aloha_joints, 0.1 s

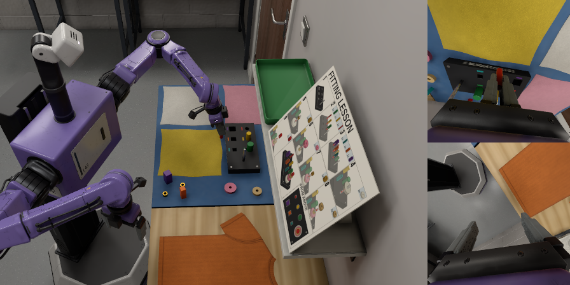R joints 153 58 52 120 88 112 -74, 390 -230 251, -1 0 -100, 100 0 -1, 94. L joints 150 85 29 123 -72 -94 90, 452 385 89, 24 10 -97, -42 91 -1, 13. Torso joints 654. Base. Camera 851 -734 1367, -24 62 -75, 93 38 2
[2.611, 1.485, 0.502, 2.149, -1.263, -1.636, 1.570, 0.13, 2.662, 1.006, 0.901, 2.100, 1.540, 1.946, -1.294, 1.00, 0.654, 0.000, 0.000, 0.000]

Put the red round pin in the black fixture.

[2.624, 1.536, 0.497, 2.034, -1.271, -1.648, 1.431, 0.00, 2.661, 1.006, 0.900, 2.099, 1.539, 1.946, -1.295, 1.00, 0.655, 0.000, 0.000, 0.000]
